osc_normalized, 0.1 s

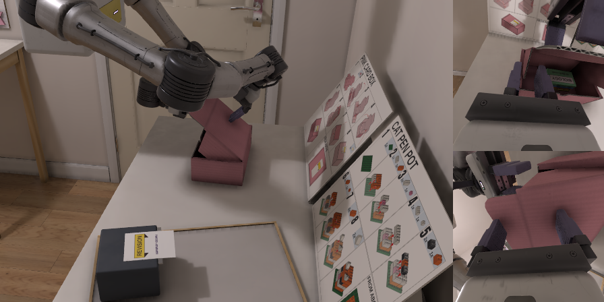R 414 -80 962, -71 2 -70, 70 -2 -72, 91. L 367 -25 918, 98 -5 -20, -5 -100 2, 26. Base. Camera 546 -1200 1473, -9 86 -51, 99 12 3

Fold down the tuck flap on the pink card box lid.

[0.000, 0.000, 0.000, 0.000, 0.000, 0.000, -0.94, -0.014, 0.058, 0.018, 0.057, -0.098, -0.170, 0.38, 0.000, 0.000, 0.000]
